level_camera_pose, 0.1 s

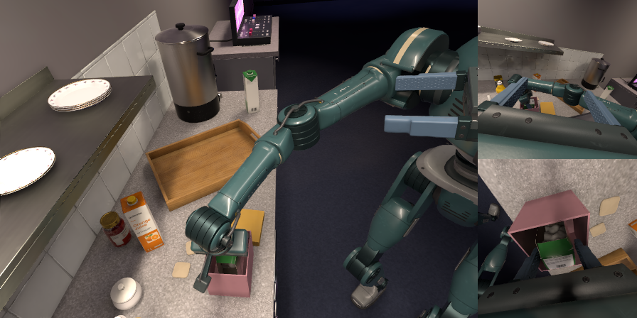R -82 598 369, 5 93 36, -99 1 12, 65. L 204 220 353, -87 18 47, 48 1 88, 110. Camera 697, -6 65 76, 100 10 0
R479650342505593536401501512065 L551555338413518547548501588110

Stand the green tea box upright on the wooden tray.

hold
